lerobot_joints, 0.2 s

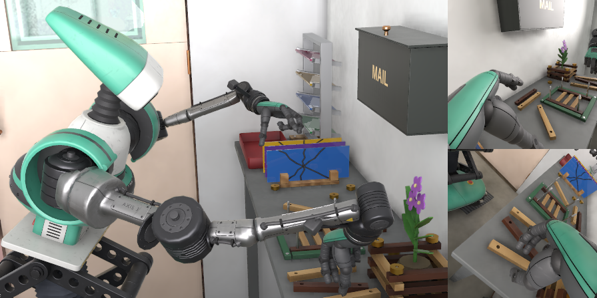R joints 96 32 -46 41 91 -112 -98, 639 -287 59, 0 0 -100, -34 94 0, 32, tips 15 24 124, 24 70 125, 6 70 125, -10 40 66, -21 39 59. L joints 5 71 33 107 128 -58 -15, 524 317 178, 10 -70 -70, -85 30 -42, 96, tips 15 12 123, 24 -105 124, 6 -106 125, -10 -40 66, -21 -39 60. Torso joints 91. Base. Camera 552 -1305 641, -11 95 -29, 99 10 -4
{"right_j1.pos": 96.1, "right_j2.pos": 31.5, "right_j3.pos": -45.9, "right_j4.pos": 40.5, "right_j5.pos": 91.1, "right_j6.pos": -112.2, "right_j7.pos": -98.4, "right_grip.pos": 33, "right_thumb_x.pos": 15.0, "right_thumb_y.pos": 23.5, "right_thumb_z.pos": 124.1, "right_index_x.pos": 23.6, "right_index_y.pos": 70.0, "right_index_z.pos": 124.8, "right_middle_x.pos": 5.9, "right_middle_y.pos": 70.1, "right_middle_z.pos": 124.8, "right_ring_x.pos": -10.1, "right_ring_y.pos": 40.1, "right_ring_z.pos": 66.1, "right_little_x.pos": -21.0, "right_little_y.pos": 38.8, "right_little_z.pos": 59.2, "left_j1.pos": 4.6, "left_j2.pos": 70.5, "left_j3.pos": 32.5, "left_j4.pos": 107.1, "left_j5.pos": 128.1, "left_j6.pos": -58.0, "left_j7.pos": -14.7, "left_grip.pos": 100, "left_thumb_x.pos": 15.1, "left_thumb_y.pos": 12.3, "left_thumb_z.pos": 123.0, "left_index_x.pos": 23.7, "left_index_y.pos": -105.4, "left_index_z.pos": 124.3, "left_middle_x.pos": 5.9, "left_middle_y.pos": -106.1, "left_middle_z.pos": 125.3, "left_ring_x.pos": -10.2, "left_ring_y.pos": -39.9, "left_ring_z.pos": 66.1, "left_little_x.pos": -21.2, "left_little_y.pos": -38.6, "left_little_z.pos": 59.8, "t1.pos": 91.3, "forward.pos": 0.0, "left.pos": 0.0, "turn_left.pos": 0.0}

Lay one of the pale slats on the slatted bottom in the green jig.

{"right_j1.pos": 96.2, "right_j2.pos": 31.0, "right_j3.pos": -46.0, "right_j4.pos": 40.0, "right_j5.pos": 90.9, "right_j6.pos": -111.9, "right_j7.pos": -98.4, "right_grip.pos": 32, "right_thumb_x.pos": 15.1, "right_thumb_y.pos": 25.5, "right_thumb_z.pos": 124.1, "right_index_x.pos": 23.6, "right_index_y.pos": 68.6, "right_index_z.pos": 124.8, "right_middle_x.pos": 5.9, "right_middle_y.pos": 68.7, "right_middle_z.pos": 124.8, "right_ring_x.pos": -10.2, "right_ring_y.pos": 40.3, "right_ring_z.pos": 65.5, "right_little_x.pos": -21.0, "right_little_y.pos": 38.8, "right_little_z.pos": 59.1, "left_j1.pos": 4.6, "left_j2.pos": 70.5, "left_j3.pos": 32.5, "left_j4.pos": 107.1, "left_j5.pos": 128.1, "left_j6.pos": -58.0, "left_j7.pos": -14.7, "left_grip.pos": 100, "left_thumb_x.pos": 15.0, "left_thumb_y.pos": 12.0, "left_thumb_z.pos": 123.1, "left_index_x.pos": 23.7, "left_index_y.pos": -105.4, "left_index_z.pos": 124.3, "left_middle_x.pos": 5.5, "left_middle_y.pos": -106.2, "left_middle_z.pos": 125.3, "left_ring_x.pos": -10.2, "left_ring_y.pos": -39.9, "left_ring_z.pos": 66.6, "left_little_x.pos": -20.9, "left_little_y.pos": -38.6, "left_little_z.pos": 59.5, "t1.pos": 91.4, "forward.pos": 0.0, "left.pos": 0.0, "turn_left.pos": 0.0}
